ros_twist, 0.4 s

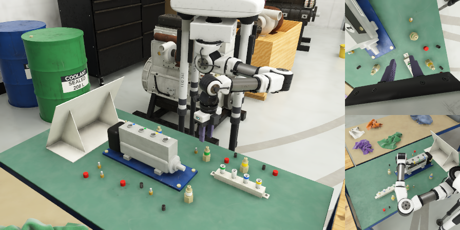R 631 84 166, -1 -1 -100, -86 50 0, 36. Base. Camera 1612 250 809, -83 -26 -48, -30 95 1

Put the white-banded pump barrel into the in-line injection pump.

twist: {linear: {x: 0.080, y: 0.213, z: -0.076}, angular: {x: 0.00, y: 0.00, z: 0.00}}
gripper: {position: 0.036}
cmd_vel: {linear: {x: 0.000, y: 0.000}, angular: {z: 0.000}}
